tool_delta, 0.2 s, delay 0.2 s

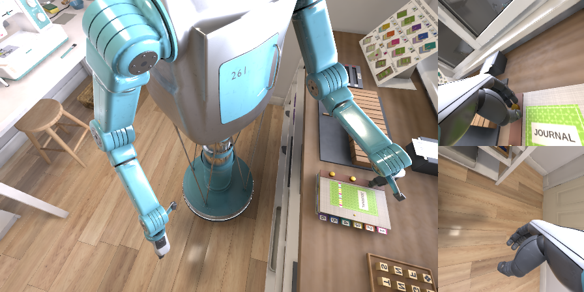R -240 845 122, -49 84 24, 40 46 -79, 40, tips 15 19 125, 21 74 125, 4 75 126. L 540 655 275, -1 100 -1, -94 -1 -33, 15, tips 15 -32 124, 24 -61 125, 6 -63 125. Base. Camera 1464, 0 84 55, 100 0 0

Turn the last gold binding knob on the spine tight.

R500500500500500500501t500499500i500500501m500500500 L500501500502500477496t500496500i500499501m500503500 B500500500
